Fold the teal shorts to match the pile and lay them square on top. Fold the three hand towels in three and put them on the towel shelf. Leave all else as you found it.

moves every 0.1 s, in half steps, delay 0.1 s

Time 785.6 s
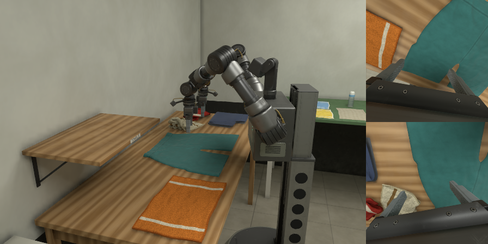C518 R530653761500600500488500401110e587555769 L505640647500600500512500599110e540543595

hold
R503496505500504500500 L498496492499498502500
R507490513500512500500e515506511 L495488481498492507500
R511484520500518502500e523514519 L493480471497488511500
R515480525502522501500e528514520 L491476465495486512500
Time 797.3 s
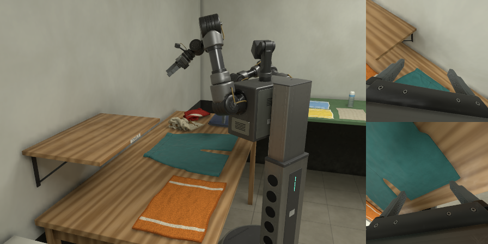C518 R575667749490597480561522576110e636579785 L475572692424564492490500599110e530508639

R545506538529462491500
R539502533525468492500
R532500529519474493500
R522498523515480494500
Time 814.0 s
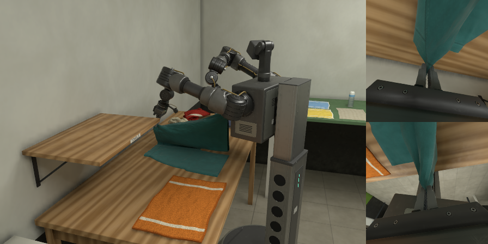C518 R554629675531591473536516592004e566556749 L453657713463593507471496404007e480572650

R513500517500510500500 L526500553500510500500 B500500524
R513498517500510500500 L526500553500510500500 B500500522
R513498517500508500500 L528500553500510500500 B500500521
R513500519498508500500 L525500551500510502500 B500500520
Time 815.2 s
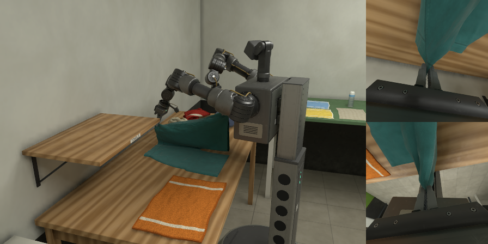C518 R555629676530591472538516591004e557559755 L455657716464593508469496405007e493575653

R506500507 L511500518
R505500505498502500500 L508498515500504500500
R503500503498502499500 L505498513
hold
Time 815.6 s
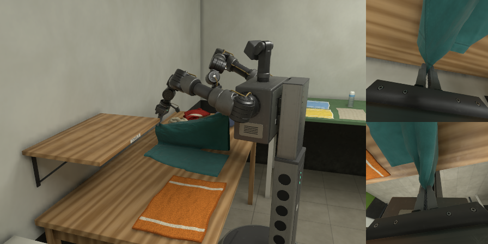C518 R555629677529591471539516591004e557559757 L456657719464593509467496406007e495576655

R500500502500502500500 L503500503
hold
hold
hold
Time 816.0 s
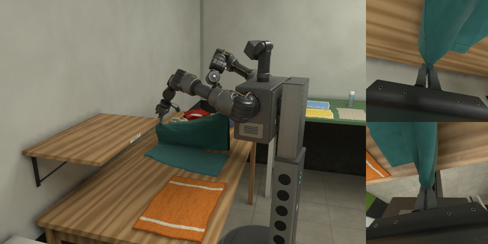C518 R555629677529591471540516590004e558559758 L456657719464593509467496406007e496576656

hold
hold
hold
hold
hold
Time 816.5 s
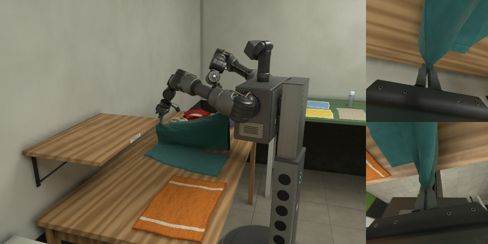C518 R555629677529591471540516590004e558559758 L456657719464593509467496406007e496576656

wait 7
R492506475496500501500 L496504484498498500500
R481510451494498501500 L490508469495494503500
R475516434494500501500 L486512460493494504500
R475518434494502501500 L486512460495496503500
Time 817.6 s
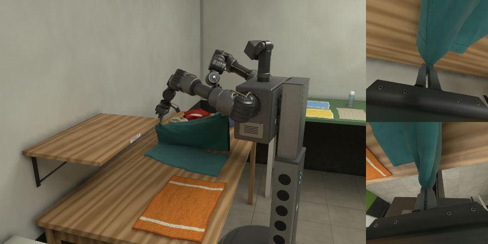C518 R552631669528591469539519590004e553562752 L455658715462592505470493405007e494576654

R480522437492502502500 L486510462494496501500
R481524441493502504500 L489510466492496502495
R481528441493504504500 L490514468492498502500
R481530441493504504500 L490516468492498502500
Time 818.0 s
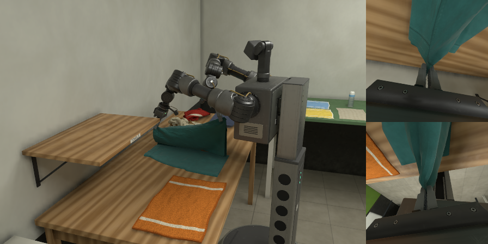C518 R548636659527590465540523589004e546567743 L453660708461592501472489405006e491577651

R481532443492504502500 L487518466494496501500
R482536447492504502500 L490518468495496503500
R483540451492504502500 L490520469493498504500
R486542452493502504500e480534468 L491522473492498502500
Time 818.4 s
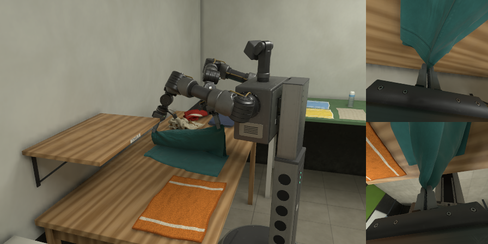C518 R545643647525588460542527586004e540574735 L450664702459591496474484405005e489578649

R486542454493502504500e482534470 L491524473492496502500
R485546456493502504500e483538473 L491524473495496503500
R485548458492504502500 L492524475495498503500
R488550462492504502500 L492526477492498502500
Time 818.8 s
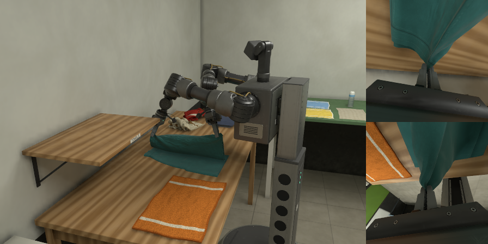C518 R541652638522587456543532584004e537582729 L448669696458590491476480405005e488581648

R489554466492504502500 L493528479492498502500
R490554469493502504500 L494530483492496502500
R491556471493504504500 L494530483493496504500
R491558473493504504500 L496530484493496504500
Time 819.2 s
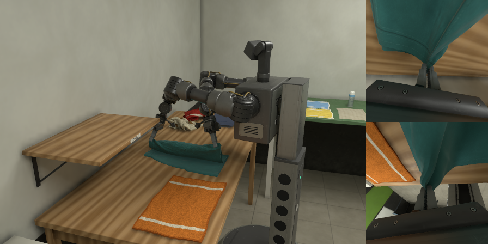C518 R539663631520585451544537582004e534593725 L447675692457589486478475406005e488586650

R492558477492504502500 L495530487495498503500
R495558481492502502500 L495532489494498501500
R496562484492502502500 L497532488492498502500
R497562488493502504500 L498532492493496504500
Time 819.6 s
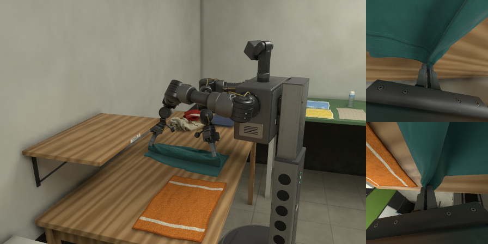C518 R537677626517582446545542579004e534605723 L446682689456588480481469407005e489592652

R498562492493504504500 L499532496495496503500
R499558494495504503500e507546502 L499530496494498501500
R500538498496502501500 L500520498496498501500
hold
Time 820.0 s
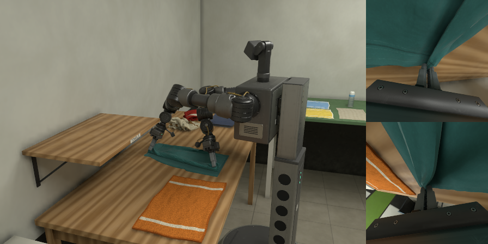C518 R537688625515580442546546576004e535614724 L446688688455586476483465408005e491597655

hold
hold
hold
R499496494500500500514 L497496495500502500513
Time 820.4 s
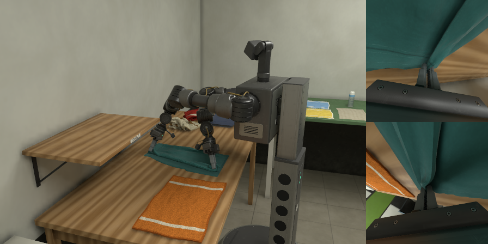C518 R537688625515580442546546576004e535614724 L446688688455586476483465408005e492598655

R497492488500500500531 L495494489500502500530
R496488484 L494492485
R495488487 L497492486
R496492493 L498494492
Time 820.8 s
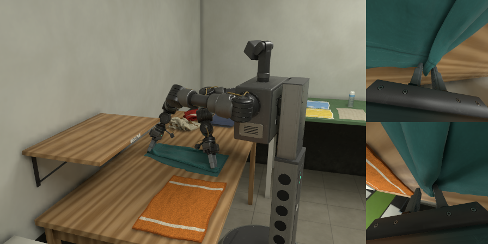C518 R536686622515580442546546576035e535613722 L445687686455586476482466408035e489595653

hold
R500500500
hold
hold
R498500490496502501500 L498498490496498501500
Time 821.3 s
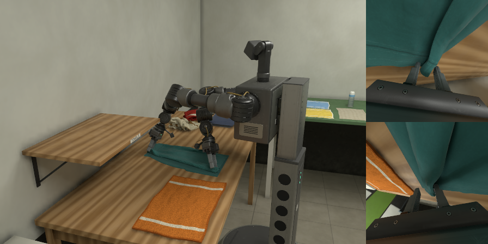C518 R536686622515580442546546576035e535613721 L445686685455586476482465408035e489595652

R493498481495504503500 L493498481
R492498475493504504500 L492500477494498501500
R491498473492502502500 L492500475495498503500
R492500475492502502500 L494500477495498503500
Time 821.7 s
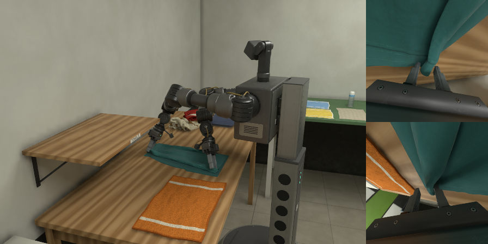C518 R535686618512578439547550573035e535615720 L443686682454585473484463409035e488595652

R492498477493504504500 L492498477494496501500
R494498475493504504500 L492498477494496501500
R494498475492502502500 L492500477494498501500
R492500475492502502500 L492500477494498501500
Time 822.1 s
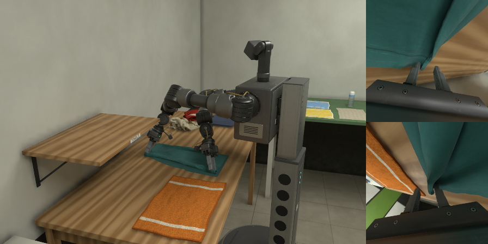C518 R533685613509575435547554569035e535618718 L442686677454583469486459410035e488596650

R491496480494504501500 L495496479496498501500
R492482494496502501500 L505482488500500500500e493472487
R492464508 L514464498506502499500
R492456518 L520456505508502498500
